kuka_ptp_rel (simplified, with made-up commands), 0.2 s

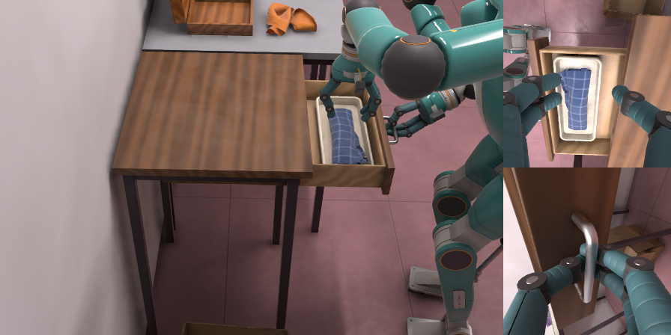R joints 56 30 -118 118 -43 -93 -69, 285 -27 690, 82 37 -44, -40 -18 -90, 0, tips 0 -3 143, 12 1 144, -12 2 145. L joints 96 66 -84 123 -93 76 88, 395 159 864, -1 -1 -100, 99 17 -1, 54, tips 0 36 146, 12 -35 146, -12 -35 146. Torso joints 444. Base. Camera 406 1259 1693, 13 -72 -68, -98 -19 2

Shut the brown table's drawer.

R: PTP_REL {A1 1.42, A2 0.54, A3 1.49, A4 -0.80, A5 1.76, A6 2.24, A7 0.47}
L: PTP_REL {A1 -0.02, A2 -0.14, A3 -0.02, A4 -0.26, A5 0.05, A6 0.01, A7 -0.14}
L: GRIP(54.6)
